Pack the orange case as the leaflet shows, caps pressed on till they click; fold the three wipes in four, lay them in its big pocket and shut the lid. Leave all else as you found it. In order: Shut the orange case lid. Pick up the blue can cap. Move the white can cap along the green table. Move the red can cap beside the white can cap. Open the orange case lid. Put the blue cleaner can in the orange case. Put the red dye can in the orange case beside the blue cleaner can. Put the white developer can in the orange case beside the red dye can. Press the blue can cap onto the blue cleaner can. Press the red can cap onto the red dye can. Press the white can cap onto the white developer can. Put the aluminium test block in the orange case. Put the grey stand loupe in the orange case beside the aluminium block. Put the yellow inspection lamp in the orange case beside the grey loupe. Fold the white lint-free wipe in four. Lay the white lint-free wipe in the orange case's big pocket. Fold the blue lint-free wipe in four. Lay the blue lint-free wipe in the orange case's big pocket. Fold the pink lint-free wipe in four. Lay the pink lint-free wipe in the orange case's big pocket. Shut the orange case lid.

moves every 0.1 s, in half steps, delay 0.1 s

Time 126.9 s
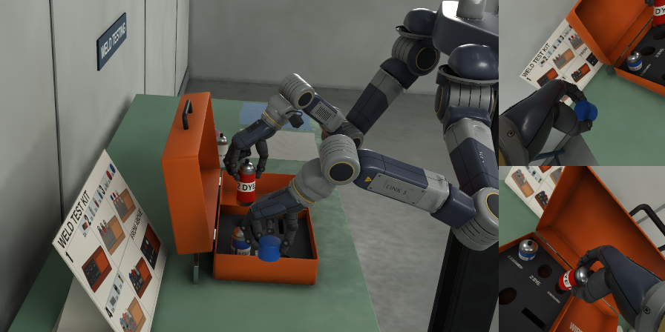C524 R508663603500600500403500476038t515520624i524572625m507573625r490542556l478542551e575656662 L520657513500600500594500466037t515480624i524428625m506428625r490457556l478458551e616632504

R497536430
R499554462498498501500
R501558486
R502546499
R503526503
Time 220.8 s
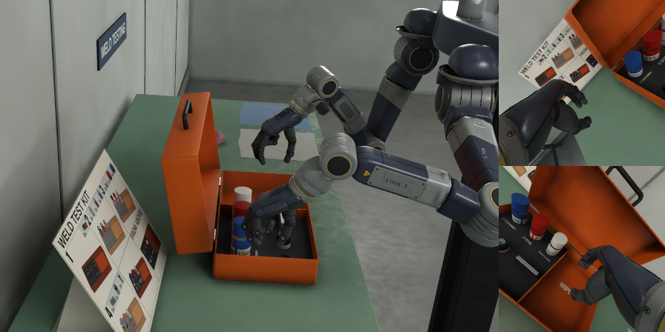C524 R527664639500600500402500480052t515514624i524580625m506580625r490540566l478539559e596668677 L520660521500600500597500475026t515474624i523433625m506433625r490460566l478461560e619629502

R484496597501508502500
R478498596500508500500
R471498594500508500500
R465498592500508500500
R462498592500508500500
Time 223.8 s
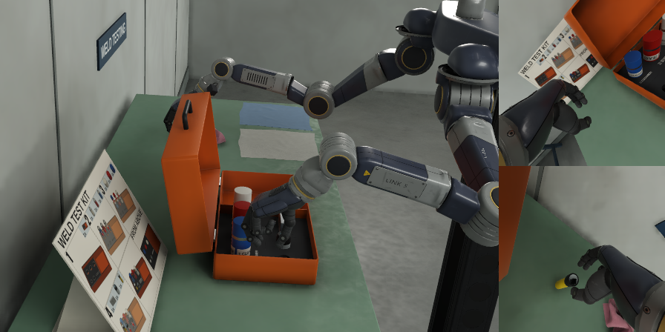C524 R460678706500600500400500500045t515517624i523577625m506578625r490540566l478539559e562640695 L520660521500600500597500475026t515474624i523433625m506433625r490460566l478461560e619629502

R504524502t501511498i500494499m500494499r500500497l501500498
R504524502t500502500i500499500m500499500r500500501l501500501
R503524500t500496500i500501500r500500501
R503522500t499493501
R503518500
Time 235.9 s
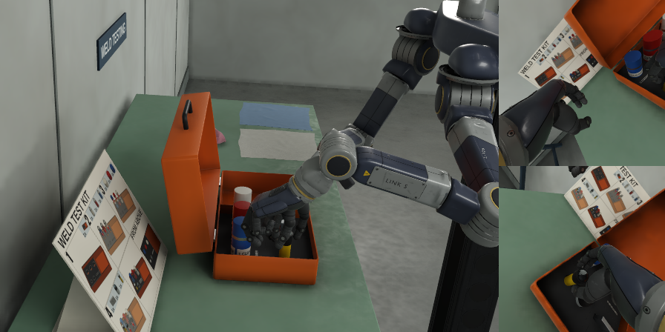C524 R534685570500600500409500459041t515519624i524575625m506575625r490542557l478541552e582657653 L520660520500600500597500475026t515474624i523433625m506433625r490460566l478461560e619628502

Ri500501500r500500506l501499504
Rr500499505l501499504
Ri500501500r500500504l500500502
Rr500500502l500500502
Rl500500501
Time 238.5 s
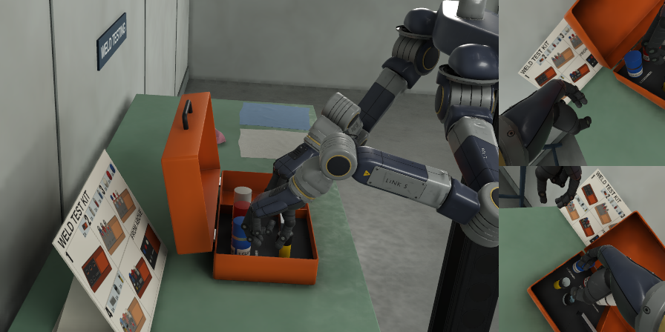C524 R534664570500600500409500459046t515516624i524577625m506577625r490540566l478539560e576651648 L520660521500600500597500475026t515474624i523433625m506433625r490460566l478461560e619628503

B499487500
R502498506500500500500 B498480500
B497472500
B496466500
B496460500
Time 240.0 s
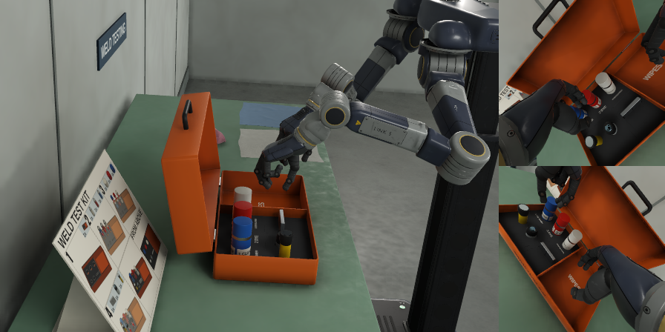C524 R541664641500600500409500459046t515516624i524577625m506577625r490540566l478539560e583651718 L527660591500600500597500475026t515474624i523433625m506433625r490460566l478461560e626628573

B493429500
B493430500
B493432500
B493435500
B493438500
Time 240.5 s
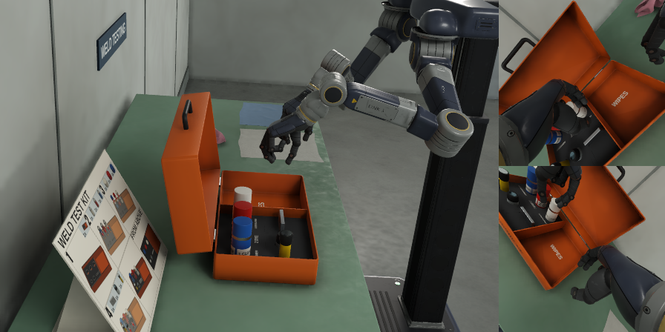C524 R544664680500600500409500459046t515516624i524577625m506577625r490540566l478539560e587651757 L531660630500600500597500475026t515474624i523433625m506433625r490460566l478461560e629628612

B494441501
B495445501
B495451500
B495456499
B496462500
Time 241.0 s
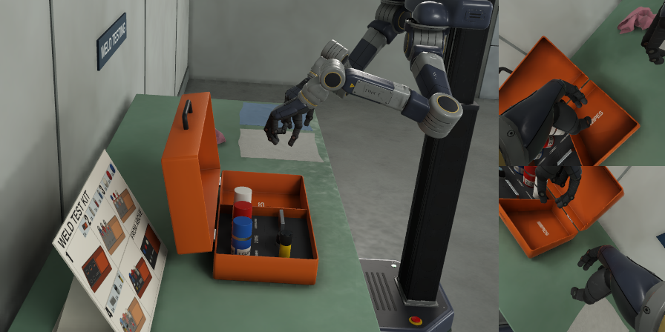C524 R548664711500600500409500459046t515516624i524577625m506577625r490540566l478539560e590651788 L534660662500600500597500475026t515474624i523433625m506433625r490460566l478461560e633628643

B497468500
B497475500
B498481500
B499488500
hold
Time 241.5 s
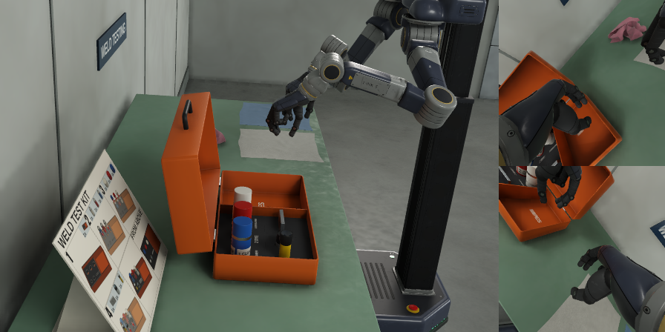C524 R549664728500600500409500459046t515516624i524577625m506577625r490540566l478539560e592651804 L535660678500600500597500475026t515474624i523433625m506433625r490460566l478461560e634628660

hold
hold
hold
hold
hold
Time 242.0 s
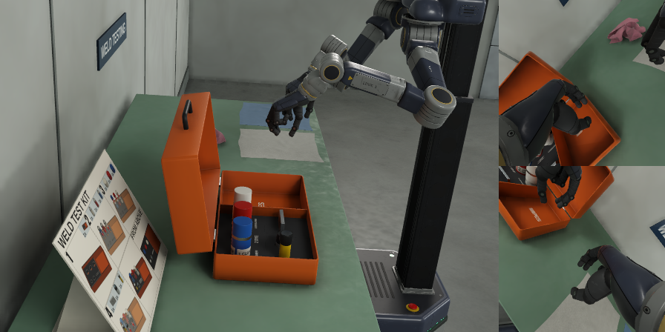C524 R549664728500600501409500459046t515516624i524577625m506577625r490540566l478539560e592651806 L535660678500600501597500475026t515474624i523433625m506433625r490460566l478461560e635628661

hold
hold
hold
hold
R507502520500502500500 L507502520500498500500t500504500i500496500m500496500
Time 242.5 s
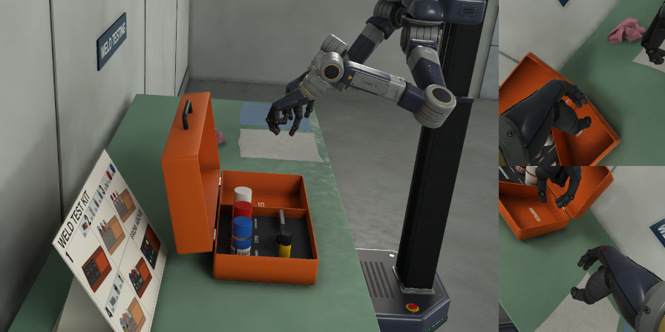C524 R549664728500600500409500459046t515516624i524577625m506577625r490540566l478539560e592651806 L535660679500600500597500475026t515474624i523433625m506433625r490460566l478461560e634628661

R510504544500506500500 L510504541500496500500t500510500i500490500m500490500
R514508564500508500500 L514508561498494501500
R516512575500510500500 L516512575498492501500
R518514581500512500500 L517514580500492500500e494514508
R518512581500512500500 L518514578500492500500
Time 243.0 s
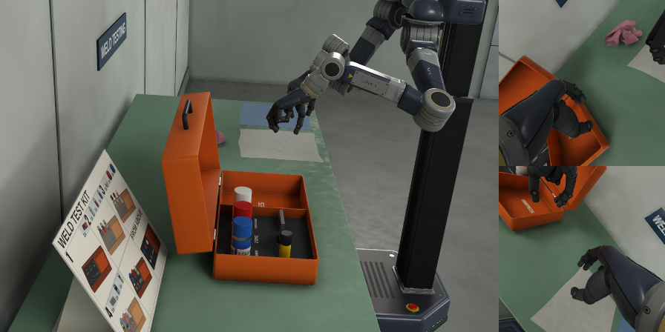C524 R552666743500600500406500465046t515516624i524577625m506577625r490540566l478539560e598659816 L538663693500600500598500480045t515483624i523423625m506423625r490460566l478461560e635633663

R517512580500512500500 L520514577500492500500
R517512580500510500500 L521518576500492500500
R517512580500510500500 L527522574500494500500
R517514580502512499500 L533528568500494500500e498528520
R518516578502512499500 L540532563500492500500e504528520
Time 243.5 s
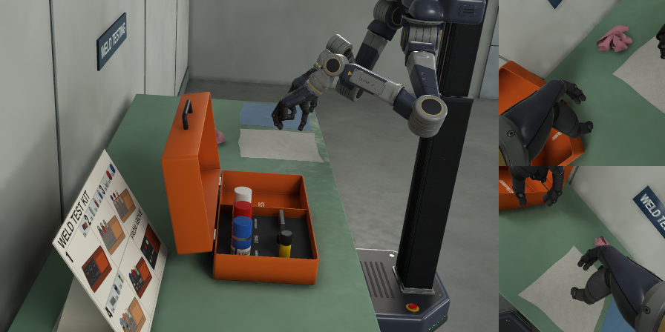C524 R556669762500600499403500474046t515516624i524577625m506577625r490540566l478539560e608666826 L543667711500600500599500486046t515484624i523423625m506423625r490460566l478461560e633638666

R520518577501512502500 L541536559499492498500e509534524
R521524576501512502500 L543536558500494500500e511536529
R523530575500512500500 L543536558500494500500e514534530
R523534572500512500500 L543536558500494500500
R523538569502512499500 L543536558500494500500
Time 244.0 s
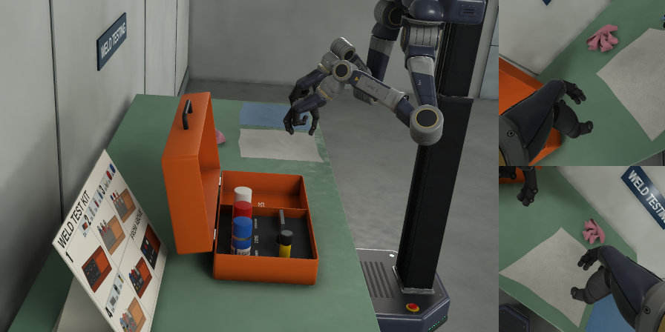C524 R561676783500600499401500486046t515516624i524577625m506577625r490540566l478539560e628671835 L554677727500600500600500493046t515484624i523423625m506423625r490460566l478461560e636648673

R522542567502512499500 L544538557499494498500
R522542567501512502500 L543538555499494498500
R523548562501512502500 L539544553500496500500
R519554554500510500500 L536552546500496500500
R514558538500506500500 L528554537e483496496
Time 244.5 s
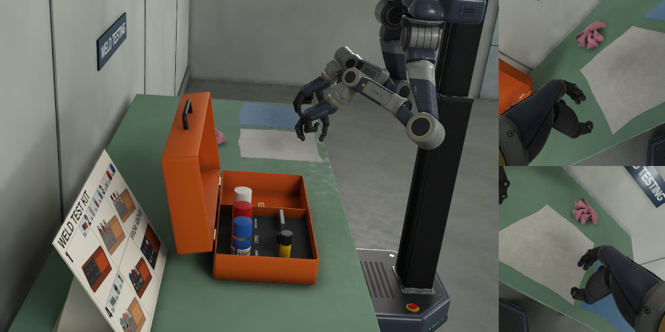C524 R567687801500600500400500497046t515516624i524577625m506577625r490540566l478539560e655669838 L565688743500600500600500499046t515484624i523423625m506423625r490460566l478461560e638654681

R509556524 L520552525e476490486
R506546513 L513542515
R505530509 L509528511
R504514505 L505512506
L504504502
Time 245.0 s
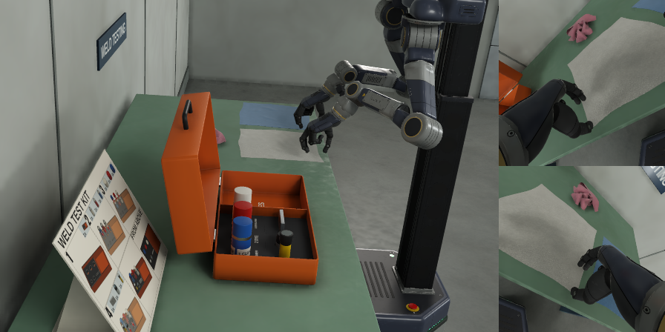C524 R569701808500600500400500500046t515516624i524577625m506577625r490540566l478539560e666665837 L570701749500600500600500500046t515484624i523423625m506423625r490460566l478461560e635654680

hold
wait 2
R501500502
R501502502 L501500502
R501506502 L501506502
R501512502 L501512502
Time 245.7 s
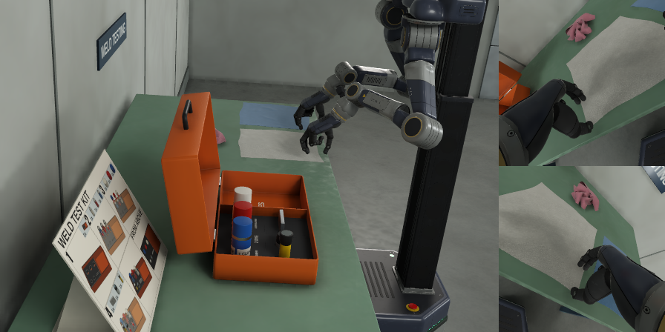C524 R569701808500600500400500500046t515516624i524577625m506577625r490540566l478539560e667665837 L570701749500600500600500500046t515484624i523423625m506423625r490460566l478461560e635654680

R501518502 L500516503
R503518500 L500518503
R500516500 L503516503
R500512500 L503512503
R501510502 L501510502
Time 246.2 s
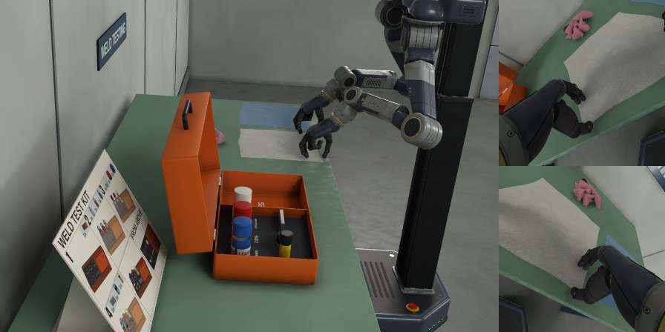C524 R569706808500600500400500500046t515516624i524577625m506577625r490540566l478539560e667665837 L570706750500600500600500500046t515484624i523423625m506423625r490460566l478461560e635654680

L501506502
R503502500
Li501499500
Lm500499501
Rm500501501
R503502500498500501500 L502502499500500503500
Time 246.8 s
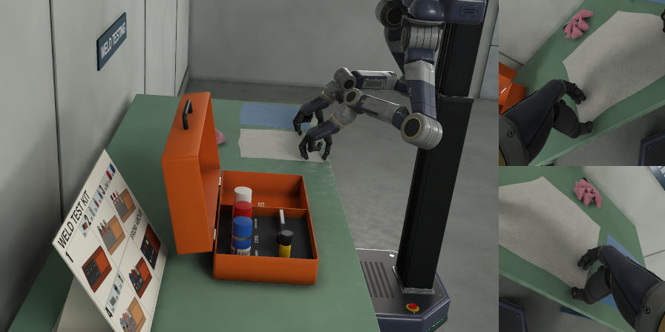C524 R569707808500600500400500500046t515516624i524577625m506577625r490540566l478539560e668664837 L570707750500600500600500500046t515484624i524423625m506423625r490460566l478461560e635654681

R503502500499500506500 L503504500501500507500
R503504500499500506500t501500500 L503504500501500507500
R503504500500500503500
hold
hold
